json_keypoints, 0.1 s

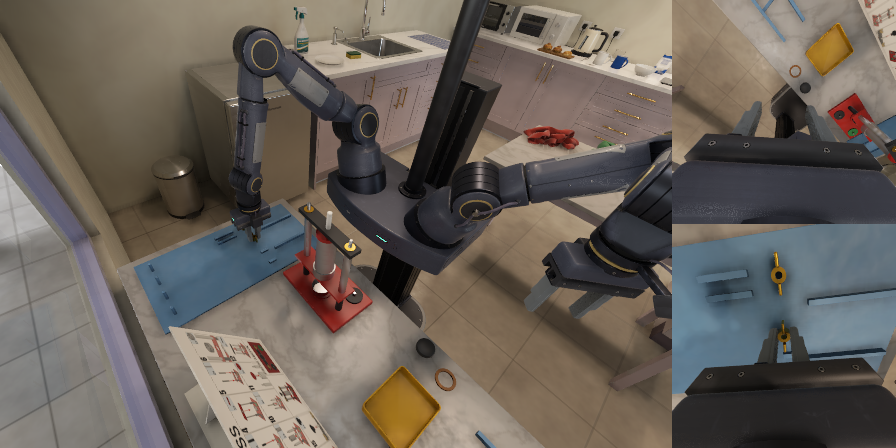R 404 -266 31, 0 0 -100, -100 7 0, 17. L 253 441 365, 0 0 -100, 65 -76 0, 63. Base. Camera 712 362 762, -53 -48 -70, -73 67 9
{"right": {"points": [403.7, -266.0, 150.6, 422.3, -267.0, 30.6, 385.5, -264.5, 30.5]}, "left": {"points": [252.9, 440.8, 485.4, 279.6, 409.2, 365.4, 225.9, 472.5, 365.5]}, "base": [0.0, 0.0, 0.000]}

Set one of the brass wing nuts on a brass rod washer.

{"right": {"points": [421.7, -263.1, 171.0, 437.1, -262.9, 51.0, 406.5, -263.0, 51.0]}, "left": {"points": [253.0, 441.0, 485.4, 279.8, 409.3, 365.3, 226.0, 472.7, 365.4]}}
